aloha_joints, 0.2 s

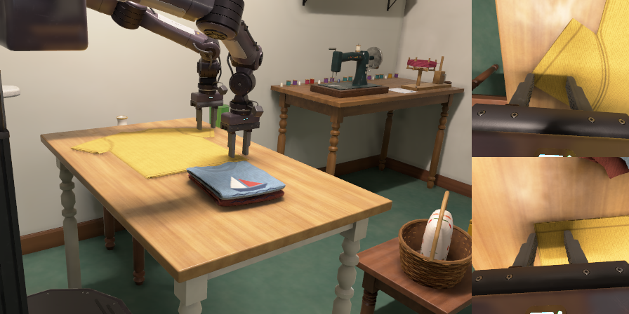R joints 74 24 -102 64 -67 -5 41, 546 -159 804, 0 0 -100, -100 1 0, 40. L joints 74 -2 -117 18 -65 19 28, 629 152 803, 0 0 -100, -100 0 0, 48. Torso joints 780. Base. Camera -223 -1171 1211, 57 76 -32, 81 -59 5
[1.297, -0.027, -2.050, 0.317, -1.138, 0.338, 0.482, 0.44, 1.295, 0.418, -1.774, 1.122, -1.178, -0.094, 0.716, 0.37, 0.780, 0.000, 0.000, 0.000]

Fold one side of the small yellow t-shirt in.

[1.275, -0.065, -2.119, 0.253, -1.116, 0.403, 0.494, 0.44, 1.284, 0.410, -1.777, 1.106, -1.167, -0.096, 0.710, 0.37, 0.780, 0.000, 0.000, 0.000]
